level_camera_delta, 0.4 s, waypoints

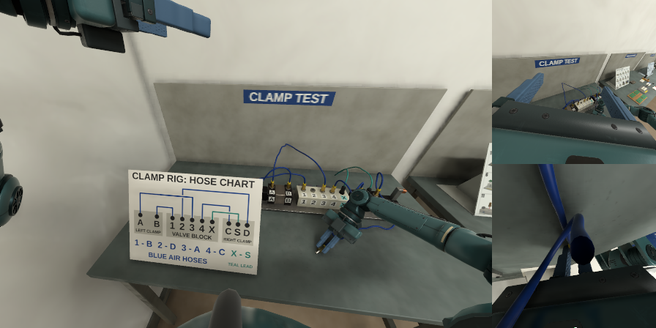R 265 563 293, -59 71 -38, 53 -2 -85, 13. L -103 -23 317, 66 18 73, 74 3 -67, 110. Base. Camera 579, 0 58 81, 100 0 0

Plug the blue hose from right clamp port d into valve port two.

R499444510513500506487 L500500500 B500500500
